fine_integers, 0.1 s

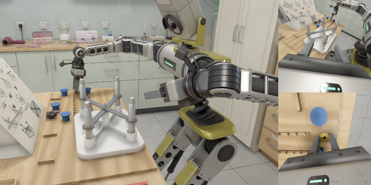R 470 -469 44, 17 3 -98, 17 -99 0, 30. L 267 279 274, 34 -85 -40, -93 -37 0, 68. Base. Camera 507 854 507, -28 -89 -35, -96 30 2
47018,-46870,4391,-31042,-2664,-2739,3001,26739,27874,27448,18385,-12410,11996,6782,0,0,0

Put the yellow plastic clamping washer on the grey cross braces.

46823,-45976,7091,-30961,-3202,-2732,0,26740,27878,27447,18384,-12410,11996,6782,-4,7,-2
